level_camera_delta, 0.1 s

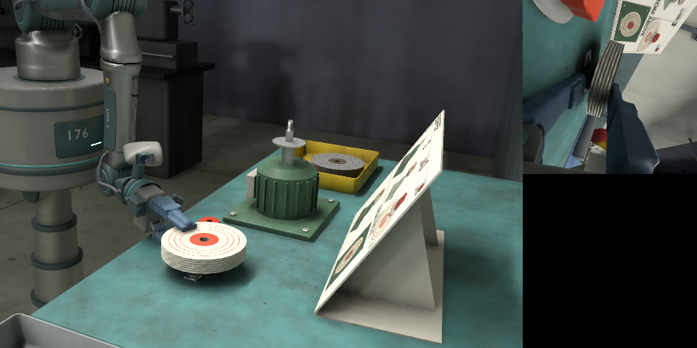R -115 431 914, 67 10 -74, 7 -99 -7, 39. Camera 489, 2 33 94, 100 -5 0

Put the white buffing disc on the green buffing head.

R500501500499500500462
